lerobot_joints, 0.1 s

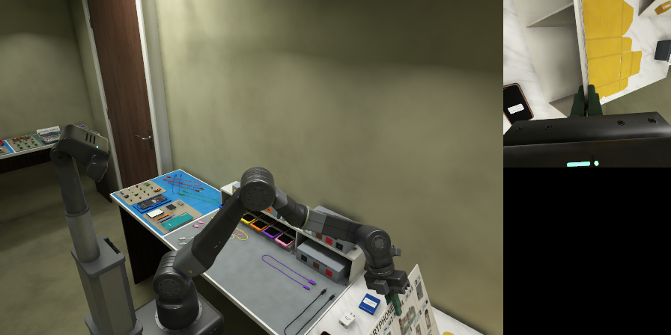R joints 47 46 62 -24 53 -36, 435 -593 247, 0 -48 -88, 0 -88 48, 3. Torso joints 458. Base. Camera -330 -733 1013, 65 63 -43, 70 -72 1
{"j1.pos": 46.8, "j2.pos": 45.6, "j3.pos": 61.8, "j4.pos": -23.9, "j5.pos": 53.3, "j6.pos": -35.7, "grip.pos": 3, "t1.pos": 458.4, "forward.pos": 0.0, "left.pos": 0.0, "turn_left.pos": 0.0}

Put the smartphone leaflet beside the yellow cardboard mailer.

{"j1.pos": 46.8, "j2.pos": 45.8, "j3.pos": 62.1, "j4.pos": -24.3, "j5.pos": 52.8, "j6.pos": -35.3, "grip.pos": 3, "t1.pos": 458.4, "forward.pos": 0.0, "left.pos": 0.0, "turn_left.pos": 0.0}
